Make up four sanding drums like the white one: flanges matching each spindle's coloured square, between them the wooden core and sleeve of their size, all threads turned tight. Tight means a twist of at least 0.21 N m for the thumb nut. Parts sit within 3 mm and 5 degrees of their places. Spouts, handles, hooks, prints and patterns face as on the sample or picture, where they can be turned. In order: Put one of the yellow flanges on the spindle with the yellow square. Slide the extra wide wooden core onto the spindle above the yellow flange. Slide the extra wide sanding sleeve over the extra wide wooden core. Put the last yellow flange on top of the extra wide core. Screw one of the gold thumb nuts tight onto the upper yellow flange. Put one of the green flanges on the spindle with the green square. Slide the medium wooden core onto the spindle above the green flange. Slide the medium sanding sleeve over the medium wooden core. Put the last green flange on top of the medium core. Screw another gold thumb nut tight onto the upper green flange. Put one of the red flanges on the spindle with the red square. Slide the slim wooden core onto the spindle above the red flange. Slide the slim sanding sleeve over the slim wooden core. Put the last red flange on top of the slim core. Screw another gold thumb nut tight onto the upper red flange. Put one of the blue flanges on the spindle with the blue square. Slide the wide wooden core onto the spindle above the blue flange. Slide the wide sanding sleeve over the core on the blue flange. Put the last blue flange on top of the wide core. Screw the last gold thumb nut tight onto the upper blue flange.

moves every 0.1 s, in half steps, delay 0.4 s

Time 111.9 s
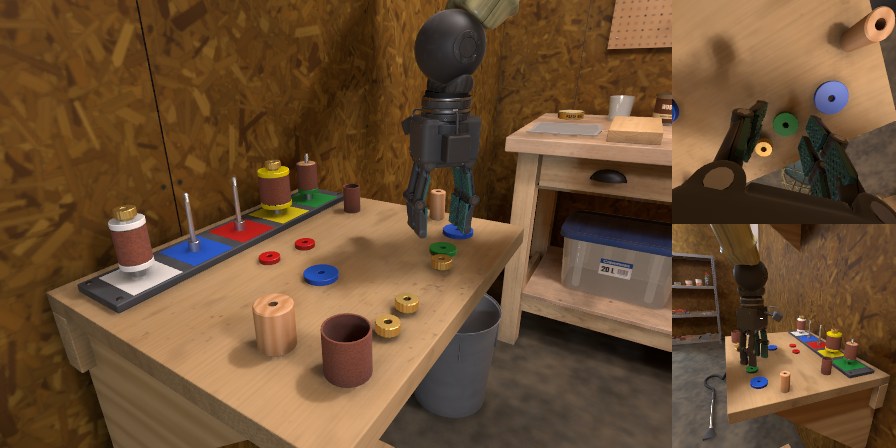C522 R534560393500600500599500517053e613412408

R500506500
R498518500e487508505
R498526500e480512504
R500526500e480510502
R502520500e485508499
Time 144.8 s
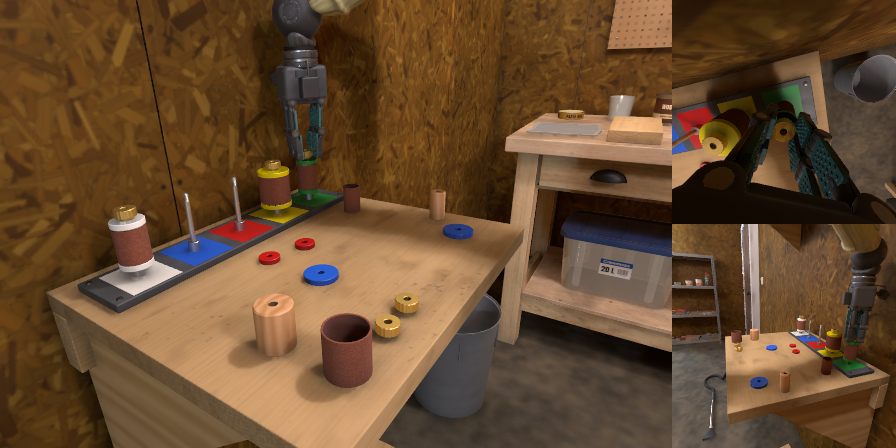C522 R482544453500600500595501531026e590443422

R502496498500612500500e473476458
R502496498500604500500
R502496498500596500500
R500496498500566498500
R500496498500530498500e492496489
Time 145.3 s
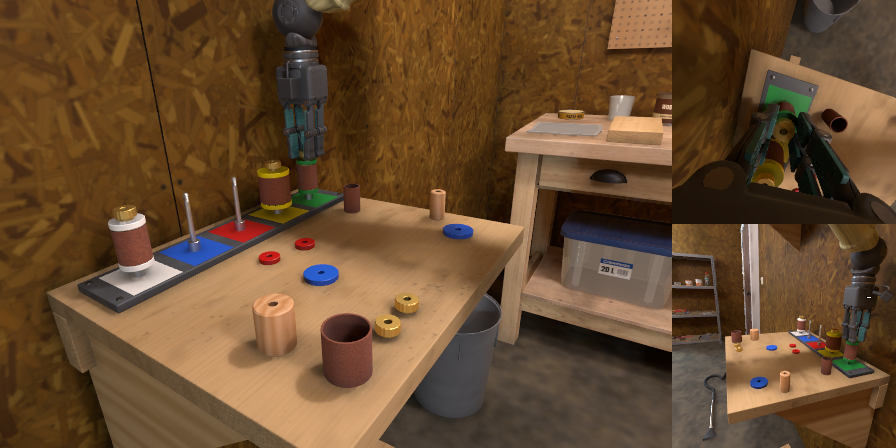C522 R482544453500600500575500434025e584436412

hold
hold
R502496498500498500510
hold
hold
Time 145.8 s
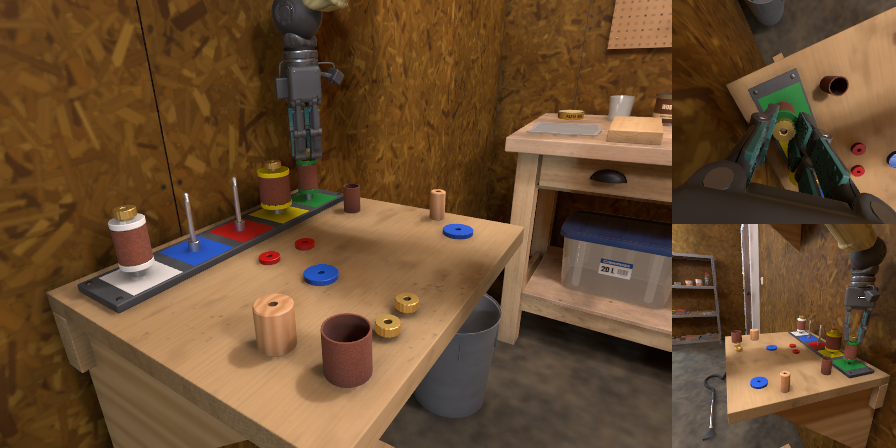C522 R482544453500600500525500403025e579432404

hold
hold
R500500500500478500500
R500500500500444500500
R500500500500414500500e526518538
R498498500500398500500
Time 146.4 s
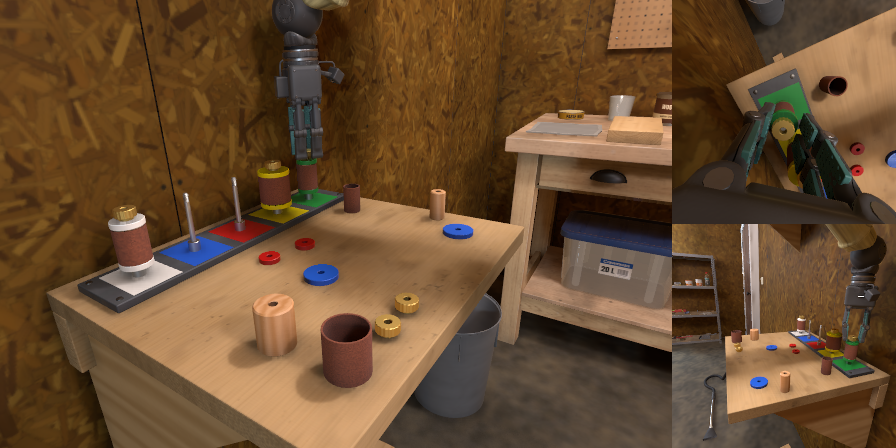C522 R483544453500600500526500403035e579432404

R500498502500392500500e531524543
R498498498500388502500
R500500498500388500500e526526540
R498498498502388500500
R498500498502390500500e521528535
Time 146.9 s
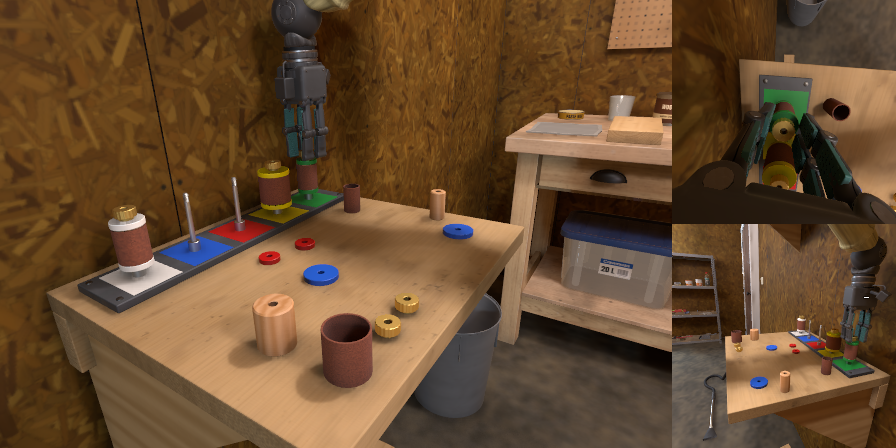C522 R482544453500600500566499425035e583435410

R500500498500388500500
R500500498500390500500
R499498496500388500500e518528529
R499498496500388500500
R500498498500390500500
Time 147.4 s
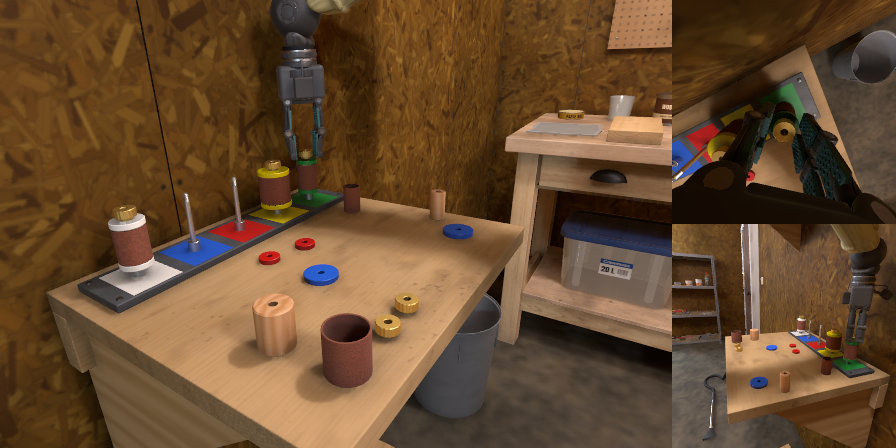C522 R482544453500600500596500529035e590442421

R500500498500390500500e514528522
R501500496502388500500
R501500496502388500500e514528522
R501498496500392500500
R502500498500394500500
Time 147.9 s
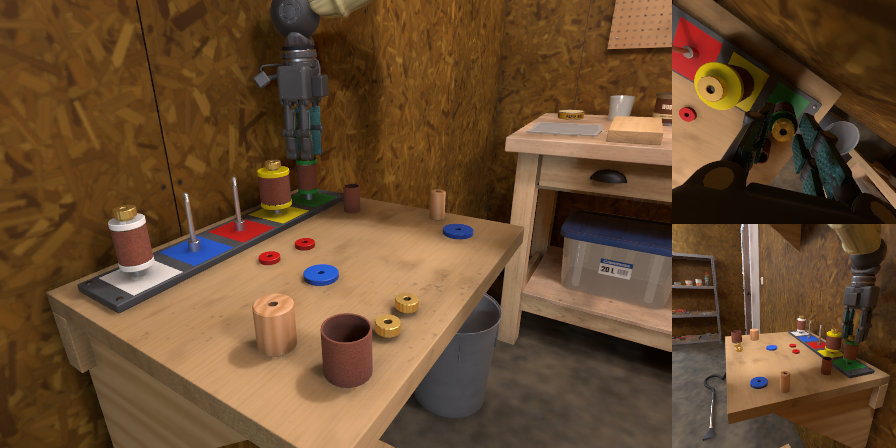C522 R482544453500600500524500597035e594449428

R502498498500394500500
R504498497500396500500e509522515
R502498498500404500500
R502500498500428500500
R502500498500464500500
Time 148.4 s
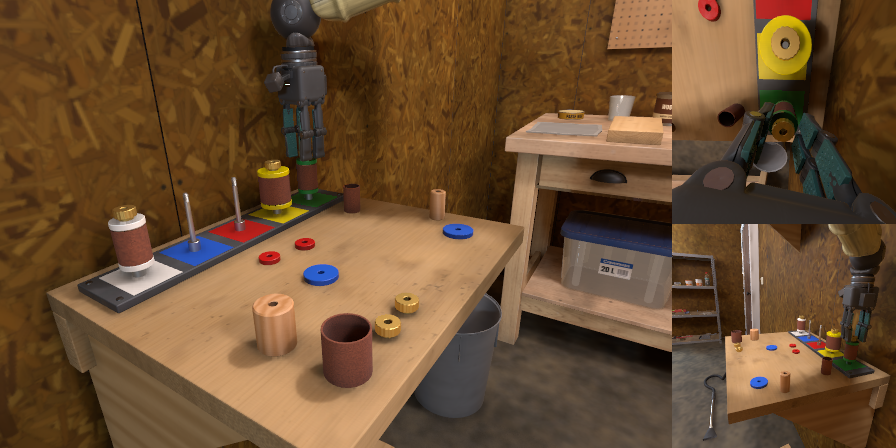C522 R482544453500600500430500571035e597456433

hold
hold
R500498498500500500482
hold
hold
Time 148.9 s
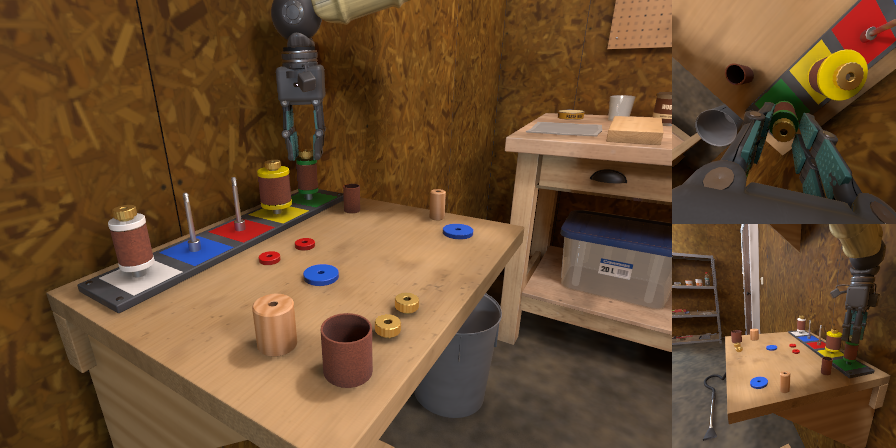C522 R482544453500600500400500508035e599460435

hold
R500498498500516500500e500504502
R500498498500550500500
R500498498500580500500
R500498498500598500500
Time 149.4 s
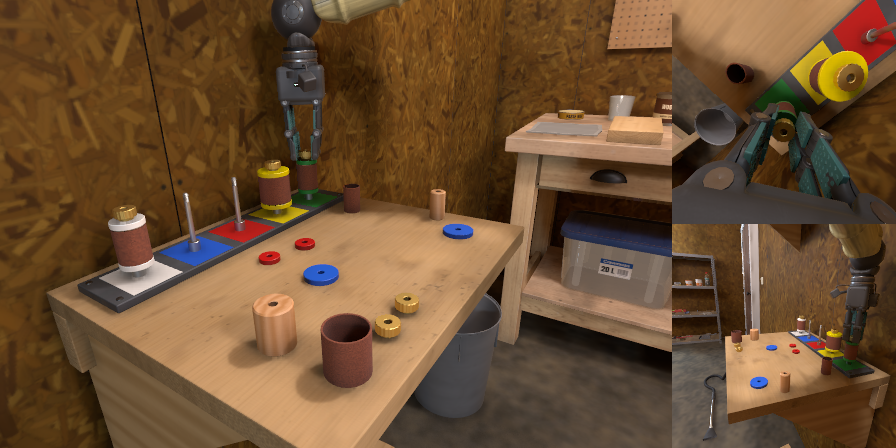C522 R482544453500600500400500507026e599460435

R498498498500604500500e491480487
R498498498500606500500
R498498500500606500500e491480485
R498498500500606500500
R498498500500606500500
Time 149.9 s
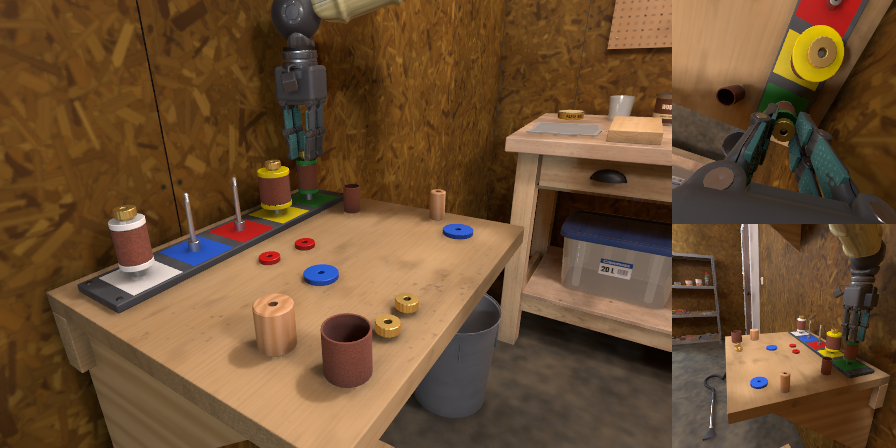C522 R482544453500600499417500556026e598457434

R498498500500608500500e488476480
R500498500500612500500
R500498500500612500500e485474476
R500498500500612500500
R500498500500612500500e482474473
